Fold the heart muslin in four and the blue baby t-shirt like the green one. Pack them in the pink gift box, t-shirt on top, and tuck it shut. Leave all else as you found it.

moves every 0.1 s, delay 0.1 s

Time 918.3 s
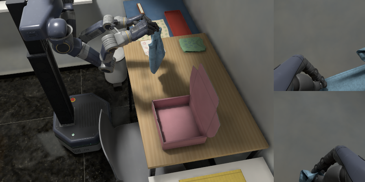C551 R520681497581548534547413511000t513538624i525549625m506553626r490543556l478542551e452748506 L515704532580549466440566454000t513453623i522459622m506447627r490457556l478458551e397746542

R497500501 L495490507512500497500
R497500501501499500500 L495491507511500497500
R497500502 L495492507511500497500
R497499502501500500500 L495491507511500497500
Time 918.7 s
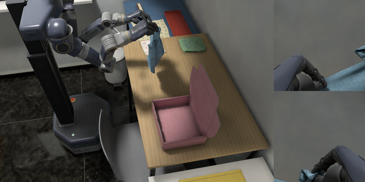C551 R519682497580548536548413510000t513538624i525549625m506553626r490543556l478542551e452748506 L513700535582551475443575467000t513453623i522459622m506447627r490457556l478458551e399747545

R497499502501500501500 L495491506510500498500e503499501
R497500502501499501500 L495492505509499498500
R497500502 L495493505509499498500
R497500502 L496494505508500498500
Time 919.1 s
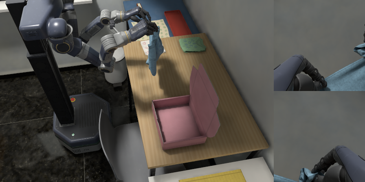C551 R518682498579548537549413509000t513538624i525549625m506553626r490543556l478542551e451748506 L512697537584552483445581479000t513453623i522459622m506447627r490457556l478458551e400748546

R498500502 L497494505507500498500
R498500502 L497495504506500498500
R498500501501499500500 L497495503505500499500
L497497502503500499500
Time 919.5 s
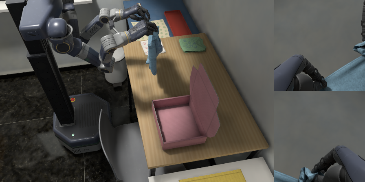C551 R518683498579548538549413509000t513538624i525549625m506553626r490543556l478542551e451748506 L511695539585552489447584488000t513453623i522459622m506447627r490457556l478458551e401748547

R498500501500500500500 L498498501
R498499501
hold
hold
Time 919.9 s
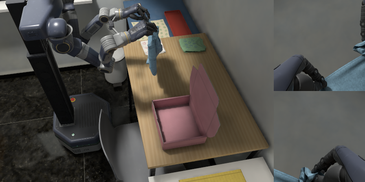C551 R518683498579548539549413509000t513538624i525549625m506553626r490543556l478542551e450748506 L511694539585551491448585491000t513453623i522459622m506447627r490457556l478458551e402749548

hold
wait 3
R499503501500499501500 L499496502
R499506500500498502500 L500492503
R499509499500497502500 L502489502501499499500
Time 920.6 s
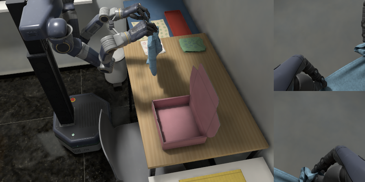C551 R518684498578549539550414509000t513538624i525549625m506553626r490543556l478542551e450748506 L511693540585551491448585491000t513453623i522459622m506447627r490457556l478458551e402748547

R499511500500496502500 L502488501501499498500
R499512500500495503500 L502486501
R499513501501495504500 L503485501500499498500
R500515503501495504500 L504483499501499498500
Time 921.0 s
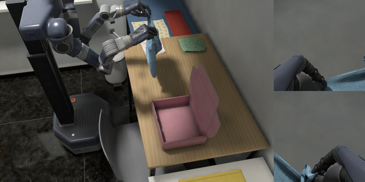C551 R518689498573552544553416512000t513538624i525549625m506553626r490543556l478542551e449750504 L512688540586550492450586491000t513453623i522459622m506447627r490457556l478458551e405745545

R500515505500494504500 L504483498501499498500
R499515506500494504500 L504483497501499498500
R499515506500494504500 L504483495501499498500
R499514508500494504500 L504484494501499498500
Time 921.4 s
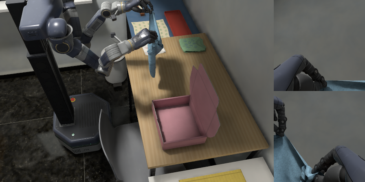C551 R518696500565556551557419517000t513538624i525549625m506553626r490543556l478542551e447752503 L515680538588548495452587492000t513453623i522459622m506447627r490457556l478458551e409741542

R499513509500494504500 L504485493501499498500
R499512510500494504500 L504486492501499498500
R499511510501495504500 L503487492500499498500
R499509510501495503500 L503489492500499498500
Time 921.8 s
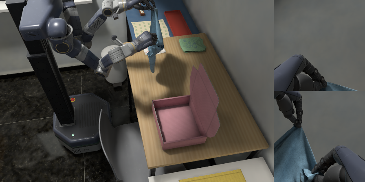C551 R518702504557560556560423521000t513538624i525549625m506553626r490543556l478542551e445753503 L518674535589546497454589492000t513453623i522459622m506447627r490457556l478458551e412736539

R499508510500495503500 L502490492501499498500e501491494
R498506509500496503500 L502493493501499498500e500493495
R498504507500497502500 L501494495
R499501505
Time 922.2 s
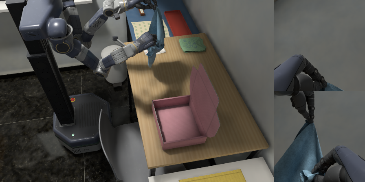C551 R517706507551562560562425525000t513538624i525549625m506553625r490543556l478542551e444754503 L519671531590544499457590492000t513453623i522459622m506447627r490457556l478458551e412732537

L499498500
hold
hold
hold
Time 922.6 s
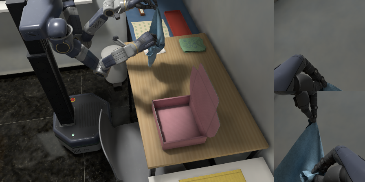C551 R517706508550562561562426525000t513538624i525549625m506553625r490543556l478542551e444754503 L520670531590543499457590492000t513453623i522459622m506447627r490457556l478458551e412731537

hold
R499500501t507542476i492479489m499480487
R499501501t505528486i496490495m500490493r500499502l500499501
R498502501t502499498i501514502m501511499r500500504l501498505
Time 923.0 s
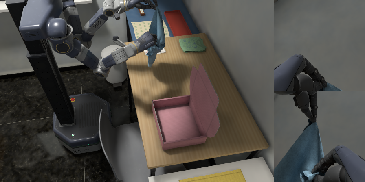C551 R518706508550562561562426525000t513538624i524549625m506552625r490543556l478542551e444754503 L520670531590543499457590492000t513453623i522459622m506447627r490457556l478458551e412731537

R498502501t501477500i501527501m500526500r500498508l501498507
R499502501t501472501i500527500m499526500r500499504l501499506
R499502501t500476501i499520498m499519500r500499502
Rt500491500i498509499m500506500r500500502l500500502
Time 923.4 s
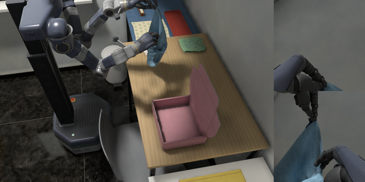C551 R518708508550562561562426525044t515517625i525575626m506578625r490541563l479539558e443755503 L520670531590543499457590492000t513453623i522459622m506447627r490457556l478458551e412731537

R498501501
R498501501r500500502
R499502501t500501500
R499502500r500499501
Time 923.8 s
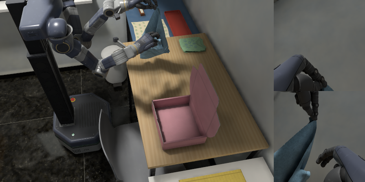C551 R517709508550562561562426525053t515513624i523580625m506581625r490541565l478539559e442755503 L520670531590543499457590492000t513453623i522459622m506447627r490457556l478458551e412731537

hold
R498500501
hold
hold
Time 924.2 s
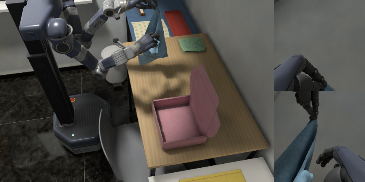C551 R517709508550562561562426525052t515513624i523580625m506581625r490540566l478539559e442755503 L520670531590543499457590492000t513453623i522459622m506447627r490457556l478458551e412731537

hold
hold
hold
hold
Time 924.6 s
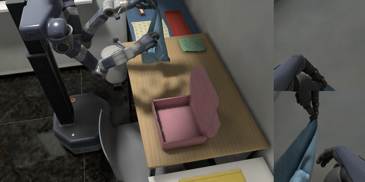C551 R517709508550562561562426525052t515513624i523580625m506581625r490540566l478539559e442756503 L520670531590543499457590492000t513453623i522459622m506447627r490457556l478458551e412731537

hold
hold
hold
hold
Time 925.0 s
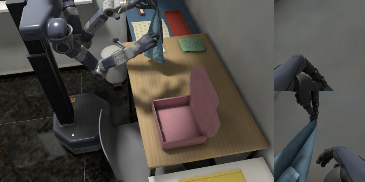C551 R517709508550562561562426525052t515513624i523580625m506581625r490540566l478539559e442756503 L520670531590543499457590492000t513453623i522459622m506447627r490457556l478458551e412731537

hold
hold
hold
hold
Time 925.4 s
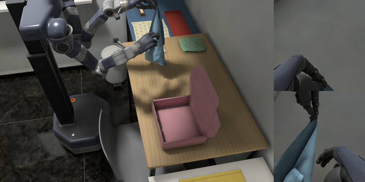C551 R517709508550562561562426525052t515513624i523580625m506581625r490540566l478539559e442756503 L520670531590543499457590492000t513453623i522459622m506447627r490457556l478458551e412731537

hold
hold
hold
hold
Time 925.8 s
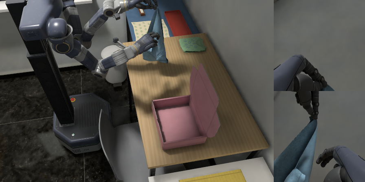C551 R517709508550562561562426525052t515513624i523580625m506581625r490540566l478539559e442756503 L520670531590543499457590492000t513453623i522459622m506447627r490457556l478458551e412731537

hold
hold
hold
hold
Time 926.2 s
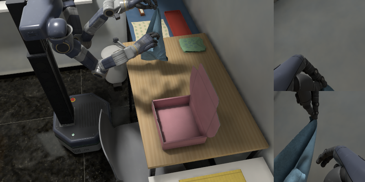C551 R517709508550562561562426525052t515513624i523580625m506581625r490540566l478539559e442756503 L520670531590543499457590492000t513453623i522459622m506447627r490457556l478458551e412731537

hold
hold
hold
hold
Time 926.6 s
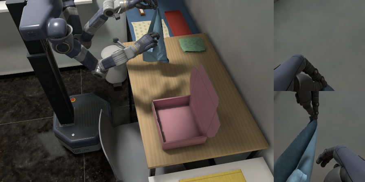C551 R517709508550562561562426525052t515513624i523580625m506581625r490540566l478539559e442756503 L520670531590543499457590492000t513453623i522459622m506447627r490457556l478458551e412731537

hold
hold
hold
hold
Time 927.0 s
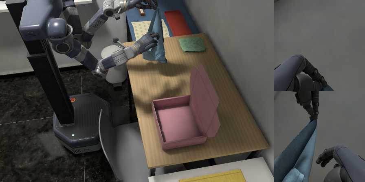C551 R517709508550562561562426525052t515513624i523580625m506581625r490540566l478539559e442756503 L520670531590543499457590492000t513453623i522459622m506447627r490457556l478458551e412731537

hold
hold
hold
hold
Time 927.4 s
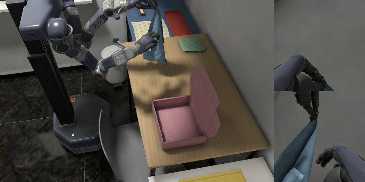C551 R517709508550562561562426525052t515513624i523580625m506581625r490540566l478539559e442756503 L520670531590543499457590492000t513453623i522459622m506447627r490457556l478458551e412731537

hold
hold
hold
hold
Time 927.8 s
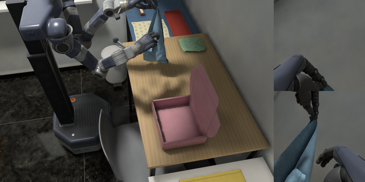C551 R517709508550562561562426525052t515513624i523580625m506581625r490540566l478539559e442756503 L520670531590543499457590492000t513453623i522459622m506447627r490457556l478458551e412731537

hold
hold
hold
hold
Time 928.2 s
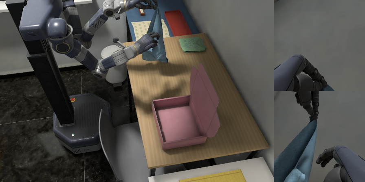C551 R517709508550562561562426525052t515513624i523580625m506581625r490540566l478539559e442756503 L520670531590543499457590492000t513453623i522459622m506447627r490457556l478458551e412731537

hold
hold
hold
hold
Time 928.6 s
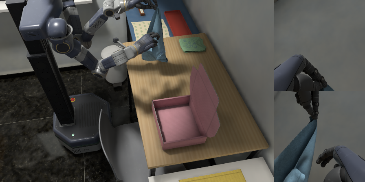C551 R517709508550562561562426525052t515513624i523580625m506581625r490540566l478539559e442756503 L520670531590543499457590492000t513453623i522459622m506447627r490457556l478458551e412731537

hold
hold
hold
hold
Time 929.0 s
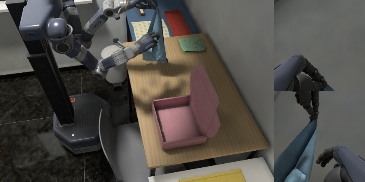C551 R517709508550562561562426525052t515513624i523580625m506581625r490540566l478539559e442756503 L520670531590543499457590492000t513453623i522459622m506447627r490457556l478458551e412731537

hold
hold
hold
hold
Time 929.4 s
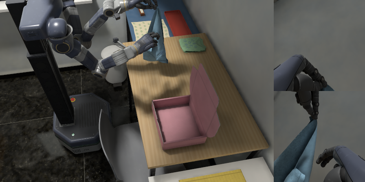C551 R517709508550562561562426525052t515513624i523580625m506581625r490540566l478539559e442756503 L520670531590543499457590492000t513453623i522459622m506447627r490457556l478458551e412731537

hold
hold
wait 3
R498501499503500503500t500503500i500497500m500497500
R497504497506500506500t500505500i500498500m500498500
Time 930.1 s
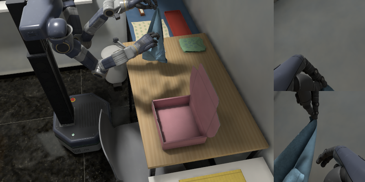C551 R517709508549562561562426525052t515513624i523580625m506581625r490540566l478539559e442756503 L520670531590543499457590492000t513453623i522459622m506447627r490457556l478458551e412731537

R497506496509499508500t501519497i500491499m500491498r500500498l501500499
R497507495510498510500t500504500i500498500m500498500r500500501l501500500
R497508493511499511500t501516497i499490499m500491499r500500499l500500499
R497508494511499511500t500492501i500502500m500502501r500500501l500500501e502499501
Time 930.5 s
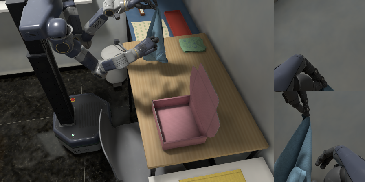C551 R516712506540559570572432516035t515525624i523574625m506575624r490540565l479539559e442756502 L520670531590543499457590492000t513453623i522459622m506447627r490457556l478458551e412731537

R496508494511499511500e503498501
R496508494511498511500
R497508494511498511500
R497508495511499512500
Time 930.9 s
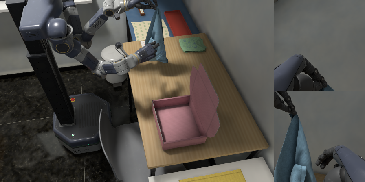C551 R515716503529552580582444507042t515519624i523576625m506576625r490540566l479539560e442756503 L520670531590543499457590492000t513453623i522459622m506447627r490457556l478458551e412731537

R498509496511499512500
R499509497511499511500
R499509499511499511500
R499509501511499511500
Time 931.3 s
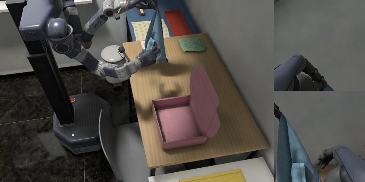C551 R514720501519542589591459500043t515518624i523576625m506576625r490540566l479539560e442756502 L520670531590543499457590492000t513453623i522459622m506447627r490457556l478458551e412731537

R500509502511498511500
R501510502511498511500
R501510502511499511500
R501510503511499511500
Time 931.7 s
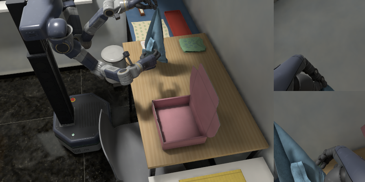C551 R515724502510529595597475497043t515518624i523576625m506576625r490540566l479539560e441756502 L520670531590543499457590492000t513453623i522459622m506447627r490457556l478458551e412731537

R500509503511499511500
R500509504511499511500
R499509509510499510500
R499508513508499509500
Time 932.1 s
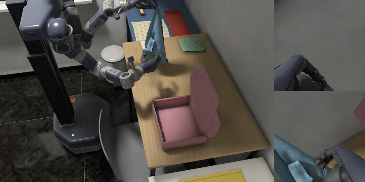C551 R515728504505514599600493496043t515518624i523576625m506576625r490540566l479539560e438757503 L520670531590543499457590492000t513453623i522459622m506447627r490457556l478458551e412731537

R498504513505499505500
R497500510
R497499506
hold
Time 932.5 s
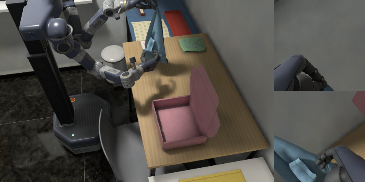C551 R515729508503508600600500497043t515518624i523576625m506576625r490540566l479539560e435759505 L520670531590543499457590492000t513453623i522459622m506447627r490457556l478458551e412731537

hold
hold
R500499503t500495500i500504500m500504500
R500499507
R499499510
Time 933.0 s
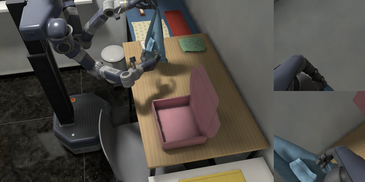C551 R515729509503509600600500497047t515516624i523578625m506578625r490540566l479539560e434759505 L520670531590543499457590492000t513453623i522459622m506447627r490457556l478458551e412731537

R497499511
R496499513
R496500515
R497500516e492501506
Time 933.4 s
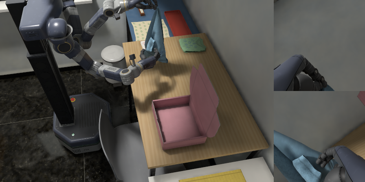C551 R514729514503509600600500497051t515513624i523580625m506580625r490540566l479539560e432760507 L520670531590543499457590492000t513453623i522459622m506447627r490457556l478458551e412731537

R497499515e493501506
R496499514
R497499512
R498499509
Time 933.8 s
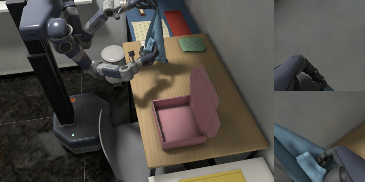C551 R513730520503509600600500497051t515513624i523580625m506580625r490540566l479539560e428761508 L520670531590543499457590492000t513453623i522459622m506447627r490457556l478458551e412731537

R498499506
R498499504
hold
hold
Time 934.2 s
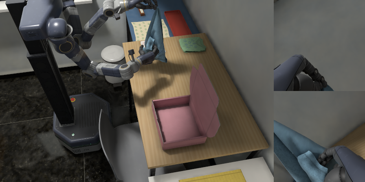C551 R513729522503509600600500497051t515513624i523580625m506580625r490540566l479539560e426762509 L520670531590543499457590492000t513453623i522459622m506447627r490457556l478458551e412731537

hold
hold
hold
hold
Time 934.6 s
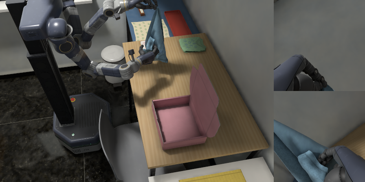C551 R513729522503509600600500497051t515513624i523580625m506580625r490540566l479539560e426762509 L520670531590543499457590492000t513453623i522459622m506447627r490457556l478458551e412731537

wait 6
R498500501t500503500i500499500m500499500
Rt500506500i500496500m500495500
R498499501t500506500
Ri500496500m500495500
Rt500504500i500496500m500495500
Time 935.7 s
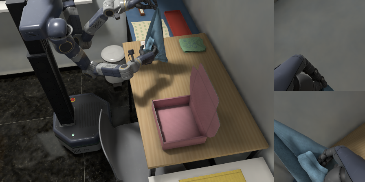C551 R512729522503509600600499497042t515519624i523576625m506575625r490540566l479539560e426762509 L520670531590543499457590492000t513453623i522459622m506447627r490457556l478458551e412731537

Ri500496500m500495500
Rt500503500i500496500m500495500
Rt500503500i500496500m500495500
Rt500504500m500495500
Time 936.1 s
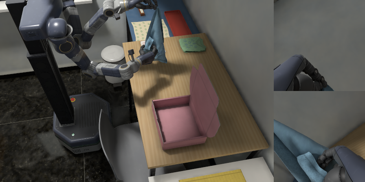C551 R512729522503509600600500497033t515522624i523571625m506569625r490540566l479539560e426762509 L520670531590543499457590492000t513453623i522459622m506447627r490457556l478458551e412731537

Ri500497500m500495500
Rt500504500i500497500m500495500
Rt499504500i500497500m500495500
Rt499504500i500497500m500495500
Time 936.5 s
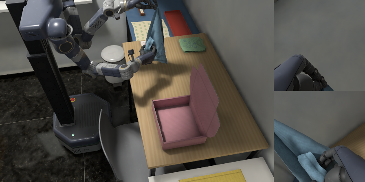C551 R512729522503509600600500497024t516526624i523567625m506563625r490540566l479539560e426762509 L520670531590543499457590492000t513453623i522459622m506447627r490457556l478458551e412731537

Rt500504500i500497500m500495500
Rt500504500i500497500m500495500
Rt500504500i500497500m500495500
Rt500504500i500497500m500495500
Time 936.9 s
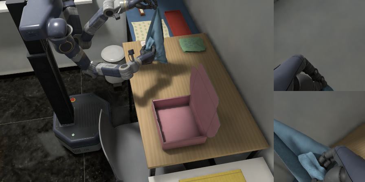C551 R512729522503509600600500497014t515531624i523564625m506557625r490540566l479539560e426762509 L520670531590543499457590492000t513453623i522459622m506447627r490457556l478458551e412731537

Rt500504500i500496500m500495500
Rt500504500m500495500
Rt500504500i500496500m500495500
Rt500505500i500496500m500495500
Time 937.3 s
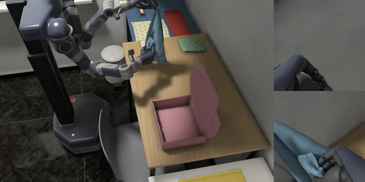C551 R512729522503509600600500497005t515536624i523560625m506551626r490540566l479539560e426762509 L520670531590543499457590492000t513453623i522459622m506447627r490457556l478458551e412731537

Rt500505500i500496500
Rt500507500i500496501
Rt500509499i500496500
Rt500504499i500494500
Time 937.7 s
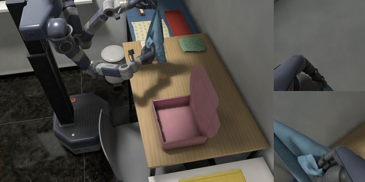C551 R512729522503509600600500497001t515537626i524555626m507551627r490540566l479539560e426762509 L520670531590543499457590492000t513453623i522459622m506447627r490457556l478458551e412731537

Ri500493499
R499499500i500493498 L498499502
R499497497498501498500t501517495i498494497m499491495l500500499 L498499504
R499495494496502497500t503533486i496489494m498484490r500500497l500500498 L497499506
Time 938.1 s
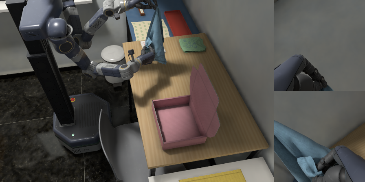C551 R513729522503509600600499497000t515535626i524550625m507550627r490540566l479539560e426762509 L520670531590543499457590492000t513453623i522459622m506447627r490457556l478458551e412731537

R499494493494503496500t506546475i494482490m496478485l501500497 L497499507
R499493492494503495500t506547472i494480489m496476483r500500497 L496499508
R499491491493503494500r500500497l501501497 L496500509500500501500
R499490490493503494500 L496500509
